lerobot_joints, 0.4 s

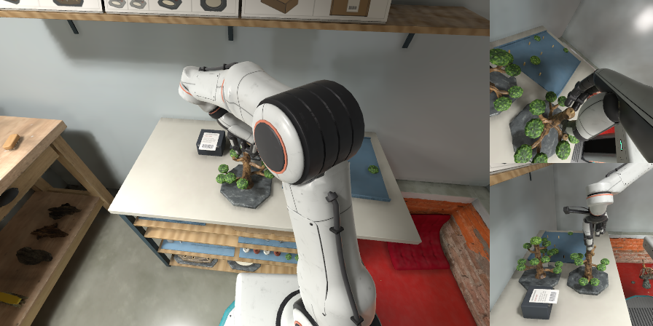R joints -32 24 90 -64 108 96, 561 170 223, -1 1 -100, -4 -100 -1, 31, tips 21 40 177, 34 93 178, 9 93 178, -14 57 92, -31 57 82. Torso joints 573. Base. Camera 19 160 786, 65 2 -76, 3 -100 0
{"j1.pos": -31.7, "j2.pos": 24.2, "j3.pos": 90.1, "j4.pos": -63.7, "j5.pos": 107.5, "j6.pos": 96.2, "grip.pos": 23, "thumb_x.pos": 21.1, "thumb_y.pos": 40.3, "thumb_z.pos": 177.0, "index_x.pos": 33.6, "index_y.pos": 92.6, "index_z.pos": 177.7, "middle_x.pos": 9.2, "middle_y.pos": 92.8, "middle_z.pos": 177.8, "ring_x.pos": -14.0, "ring_y.pos": 57.1, "ring_z.pos": 91.9, "little_x.pos": -31.1, "little_y.pos": 57.1, "little_z.pos": 81.8, "t1.pos": 572.9, "forward.pos": 0.0, "left.pos": 0.0, "turn_left.pos": 0.0}

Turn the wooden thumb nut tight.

{"j1.pos": -32.3, "j2.pos": 7.7, "j3.pos": 112.3, "j4.pos": -62.0, "j5.pos": 69.6, "j6.pos": 80.8, "grip.pos": 23, "thumb_x.pos": 20.8, "thumb_y.pos": 39.9, "thumb_z.pos": 177.0, "index_x.pos": 33.6, "index_y.pos": 92.7, "index_z.pos": 177.6, "middle_x.pos": 9.2, "middle_y.pos": 92.6, "middle_z.pos": 177.8, "ring_x.pos": -14.0, "ring_y.pos": 57.1, "ring_z.pos": 92.9, "little_x.pos": -30.5, "little_y.pos": 56.6, "little_z.pos": 83.3, "t1.pos": 572.9, "forward.pos": 0.0, "left.pos": 0.0, "turn_left.pos": 0.0}
